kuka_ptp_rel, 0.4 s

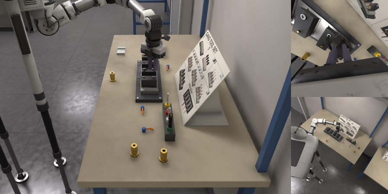R joints -2 109 101 91 71 79 -112, 646 -373 987, 1 0 -100, 44 -90 0, 19. Torso joints 676. Base. Camera 122 -1378 1610, 35 74 -57, 90 -44 0

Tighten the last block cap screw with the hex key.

PTP_REL {A1 -2.22, A2 1.78, A3 -1.86, A4 0.81, A5 -1.61, A6 1.50, A7 1.13}
